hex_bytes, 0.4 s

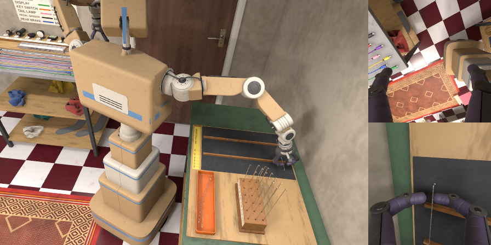R 608 986 801, 34 94 -5, -94 35 5, 10, tips 0 -13 130, 0 13 130. L -464 785 1530, 0 100 0, 89 0 -46, 126, tips 0 75 146, 0 -74 147. Base. Camera 1030, 6 68 73, 100 -9 0

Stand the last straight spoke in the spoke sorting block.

7E67EB81B80A7D7815EC78008008008008008008077F9806800800800000800800800800800800800800800
